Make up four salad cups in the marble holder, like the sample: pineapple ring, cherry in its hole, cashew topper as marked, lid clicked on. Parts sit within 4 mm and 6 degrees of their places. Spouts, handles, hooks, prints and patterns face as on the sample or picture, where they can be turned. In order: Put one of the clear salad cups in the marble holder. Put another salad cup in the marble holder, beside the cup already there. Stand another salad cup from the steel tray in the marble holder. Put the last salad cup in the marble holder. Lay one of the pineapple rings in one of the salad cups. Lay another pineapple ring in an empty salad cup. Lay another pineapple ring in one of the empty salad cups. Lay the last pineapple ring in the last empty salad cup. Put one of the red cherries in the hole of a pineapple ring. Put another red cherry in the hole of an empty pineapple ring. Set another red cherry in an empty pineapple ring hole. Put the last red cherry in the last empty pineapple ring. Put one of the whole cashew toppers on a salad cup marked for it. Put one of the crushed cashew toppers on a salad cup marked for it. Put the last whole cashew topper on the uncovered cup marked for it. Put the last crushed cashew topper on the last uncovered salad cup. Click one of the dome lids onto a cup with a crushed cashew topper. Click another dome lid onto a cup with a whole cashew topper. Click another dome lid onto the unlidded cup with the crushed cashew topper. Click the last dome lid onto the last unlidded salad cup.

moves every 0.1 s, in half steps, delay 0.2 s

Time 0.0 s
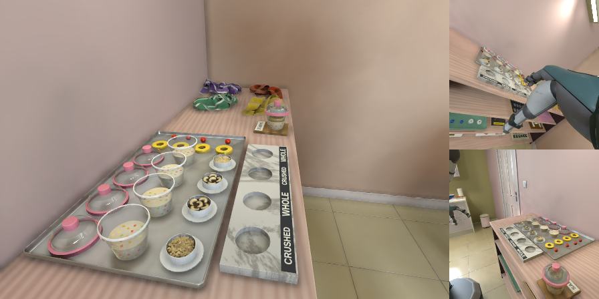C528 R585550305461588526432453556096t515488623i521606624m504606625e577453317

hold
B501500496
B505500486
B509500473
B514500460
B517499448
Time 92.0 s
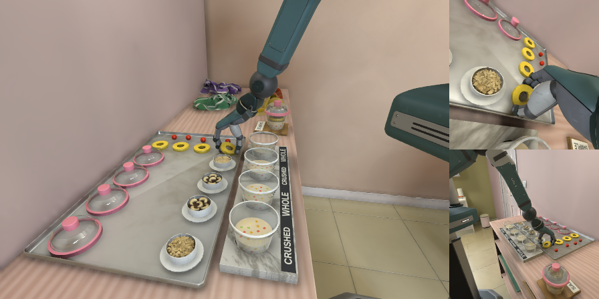C528 R499588417507600495416509553038t516522624i523575625m506575624e559456384

R498496502494500491500t500504500i500497500m500497500
R496496503494500491500i500497500m500497500
R496496503497500494500t500503500i500497500m500497500
Rt499501501i500496500m500497501
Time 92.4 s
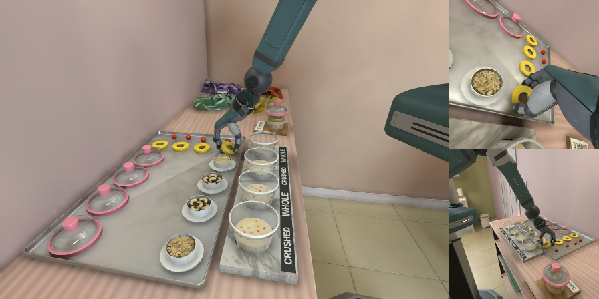C528 R499587417514599491417517553030t516526624i523571625m506571624e559456384

R500500500500500498500i500496500m500497501
Rt500499500i501500500m500501500
Rt500505499i500498500m500498500
Rt500507498i500497499m500497499
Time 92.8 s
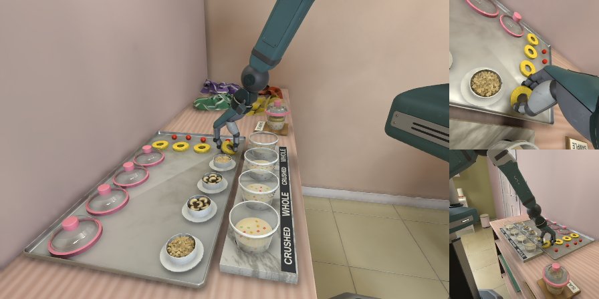C528 R499587417515598490417518552026t515527625i524568625m506568625e559456384

R501496504500500498500
R499494506497500496500
R495494507
R495494505
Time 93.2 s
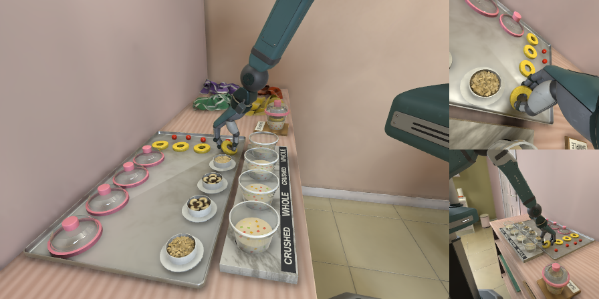C528 R499586417517598489417520552018t515532623i524565624m506566624e559456384

Rt500501500
hold
Rt500499502i500493501m500491501
Rt500499502i500492501
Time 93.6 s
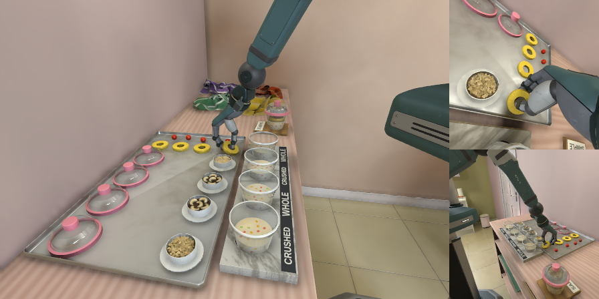C528 R498585418517598489417520552017t515534623i524565624m506566624e559456384

Rt500501501i500497500m500496500
Rt500504500i500497500m500498500
Rt500503499m500498499
Rt500503500m500498500
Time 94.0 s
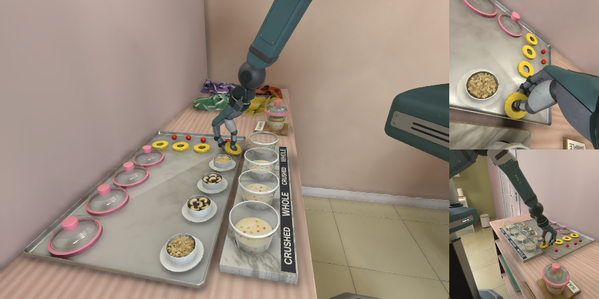C528 R498585418517598489417520552010t515534624i524559625m506558625e559456384

Rt500503499i500499499m500499499
Rt500506498i499498499m500498499
R500500500500500502500t500503499
R502498500503500508500m500499500
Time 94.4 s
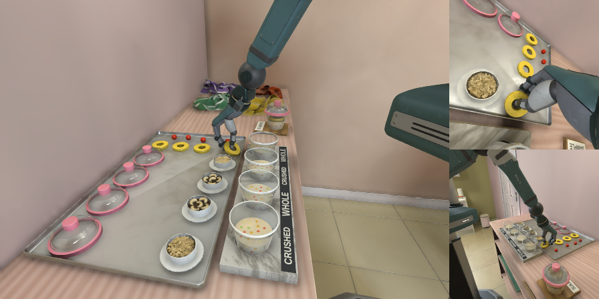C528 R498585418517598489417520552003t515538623i524557625m506556624e559456384

R502492500508500513500
R502486500508500513500
R502482498506500511500
R504478497506500511500
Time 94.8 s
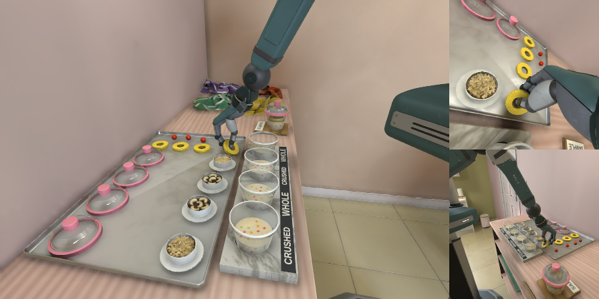C528 R498584418510599494416512553002t515539623i523556625m506555624e560454384

R504472497509500515500
R504466499511500516500
R502468500511500516500t500501500
R502476500508500513500
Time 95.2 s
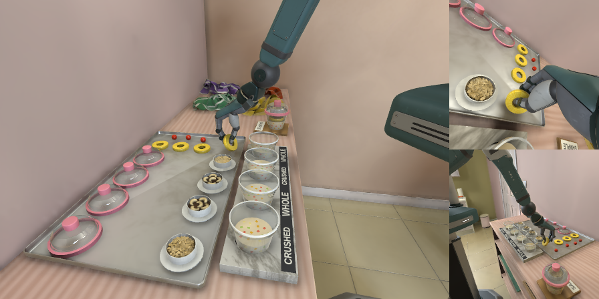C528 R498578418499600500415499553002t515539623i523556625m506555624e563449382

R502484498506500509500
R502492498t500501500m500499500
R500496500
Rt500502500
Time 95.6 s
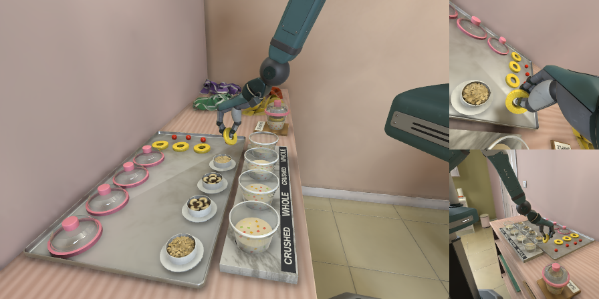C528 R498574418492600505416490553001t515540623i523556625m506555624e564447381

Ri500499500
R500498500t500501500m500499500
R500480500
R502460500
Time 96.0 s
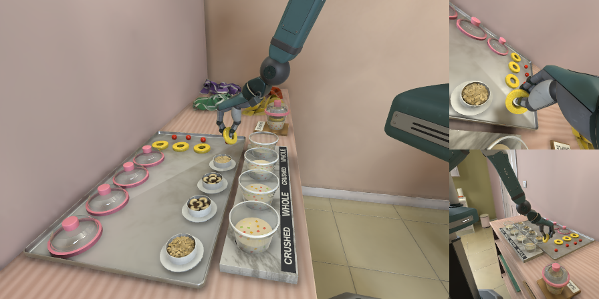C528 R498574418492600505416491553000t515540624i523556625m506555625e564447381

R504444499t500499500i501500500
R509440496500500502500
R530452488503502506500
R553468480506502509500t500499500m500502500
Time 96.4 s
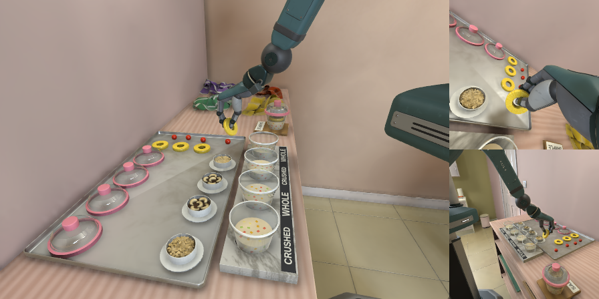C528 R499563418491599505416490553001t515539624i524555625m506554625e570439377

R570484473508504513500i500501500
R579494467508504513500
R579502467508504513500
R572510473509504515500t500503500i499499500m500499500
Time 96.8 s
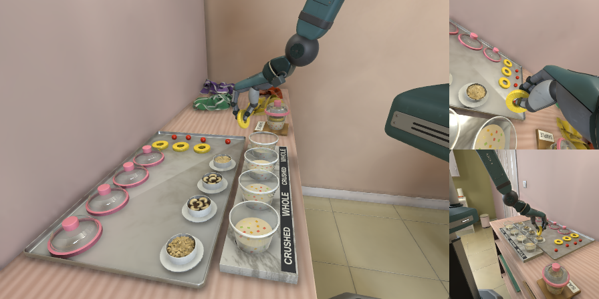C528 R513558412483598511419480554003t515538624i524556625m506556625e578432374

R557522479508504509500t501505499i499498500m500498500
R540536485503502504500i500497499m500496499
R521548492t500502499m500497499
R506550499t500499500i500499500m500499500
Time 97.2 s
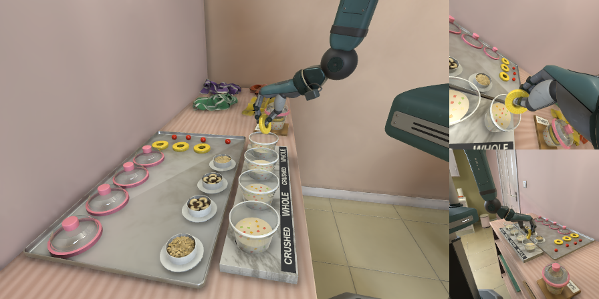C528 R526563407476596517422471555000t516541623i523555625m506555625e576434376

R500542500
R500532500i500501500
R496524503t500499500i500501500
R493518505m500502500
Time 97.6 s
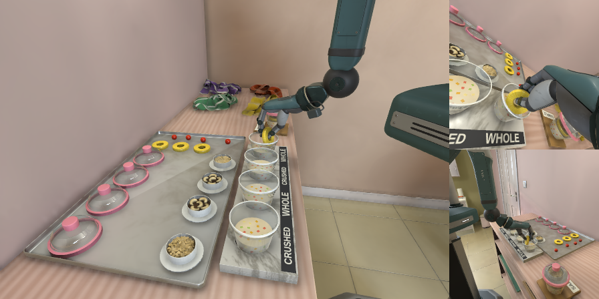C528 R526572407476596516422471555000t515540624i524555625m506554625e570442381

R495510505t500497500i500502500m500504500
Rt500495501i500504501m500505501
Rt500494501i500505501m500506501
hold
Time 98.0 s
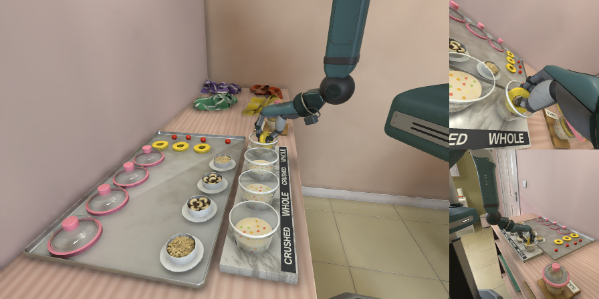C528 R525575408476596516422471555005t515537624i524557625m506557625e568444382

Rt500497500i500502500m500502500
Rt500498500
R500500500
hold
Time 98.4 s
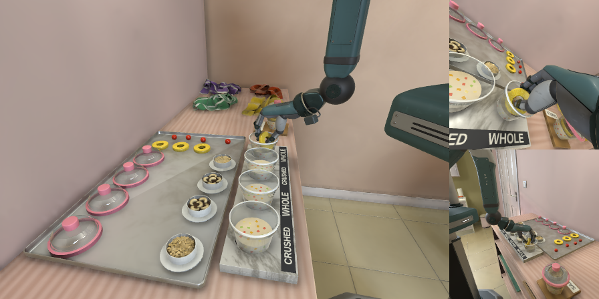C528 R525574408476596517422471555013t515533624i524561626m507561626e568444382

R498502500502500502500
R496502503503500504500
R496502503503500504500
R498502502503500504500
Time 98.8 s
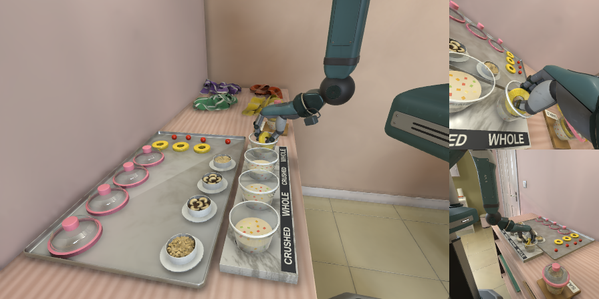C528 R525575408475595517422469555013t515533624i524561625m507561626e567445383

R498504502503500504500
R496504503503500504500
R496504503503500504500
R498502500503500504500t500495501i500504500m500504500
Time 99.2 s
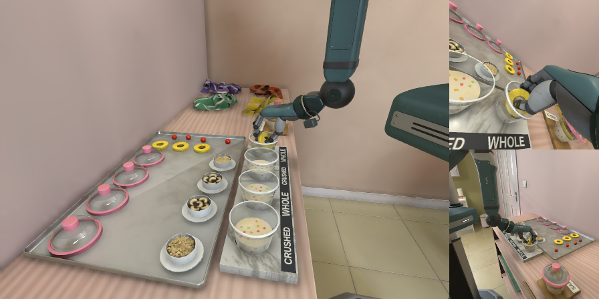C528 R524575409472594519423466554013t515533624i524561625m507561626e566447384

R500502500t500494501
R500502500t500494500
Rt500497500
hold
